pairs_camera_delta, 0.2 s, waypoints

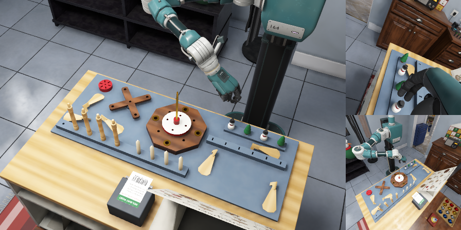R 201 -73 1343, 8 54 84, 80 46 -37, 40, tips 15 19 124, 24 74 125, 7 74 125, -10 40 66, -21 39 60. Base. Camera 1948, 1 -63 -78

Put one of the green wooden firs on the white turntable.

position x=+53 y=+10 z=-6 rotation rx=-2.1 ry=-12.0 rz=-13.0 grip=-1 thumb thumb_x=+0 thumb_y=+0 thumb_z=+0 index index_x=+0 index_y=-1 index_z=+0 middle middle_x=+0 middle_y=+0 middle_z=+0 ring ring_x=+0 ring_y=+0 ring_z=+0 little little_x=+0 little_y=+0 little_z=+0 | base forward=+0 left=+0 turn_left=+0.0
